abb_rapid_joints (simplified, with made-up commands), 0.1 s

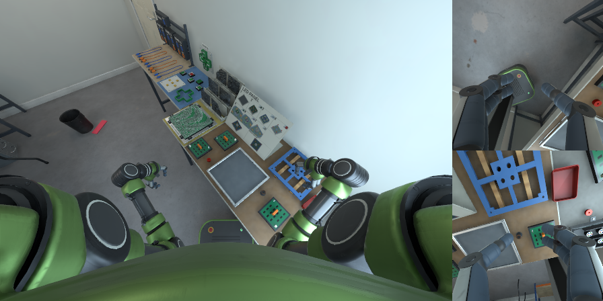R joints 40 -12 140 38 -106 130, 333 -350 1090, 0 0 -100, -88 -47 0, 46, tips 0 -32 145, 12 31 147, -12 31 147. L joints 36 -15 122 36 -90 119, 365 350 981, 0 0 -100, 86 -51 0, 45, tips 0 32 145, 12 -31 147, -12 -31 147. Torso joints 767. Base. Head 0 60. Camera 98 0 1756, 50 0 -87, 0 -100 0
T_ROB_R: MoveAbsJ [40.4,-12.5,140.1,38.4,-106.4,129.8], v10, fine, tool0;
T_ROB_R: g_MoveTo 45.5;
T_ROB_R: Set_thumb [0.0,-32.1,145.0];
T_ROB_R: Set_index [11.5,30.6,146.7];
T_ROB_R: Set_middle [-11.5,30.6,146.7];
T_ROB_L: MoveAbsJ [36.5,-14.8,122.4,36.3,-89.6,118.8], v10, fine, tool0;
T_ROB_L: g_MoveTo 45.3;
T_ROB_L: Set_thumb [0.0,31.6,145.3];
T_ROB_L: Set_index [11.5,-30.8,146.6];
T_ROB_L: Set_middle [-11.5,-30.8,146.6];
Set_torso [766.8];
Set_base [0.0,0.0,0.0];
Set_head [0.0,60.1];

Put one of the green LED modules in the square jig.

T_ROB_R: Set_thumb [0.0,-32.3,145.0];
T_ROB_R: Set_index [11.5,30.6,146.4];
T_ROB_R: Set_middle [-11.5,30.6,146.4];
T_ROB_L: MoveAbsJ [30.3,-12.4,119.4,35.0,-86.9,121.8], v300, fine, tool0;
T_ROB_L: g_MoveTo 40.7;
T_ROB_L: Set_thumb [0.0,30.6,145.3];
T_ROB_L: Set_index [11.5,-28.8,146.6];
T_ROB_L: Set_middle [-11.5,-28.8,146.6];
Set_head [-0.1,60.1];
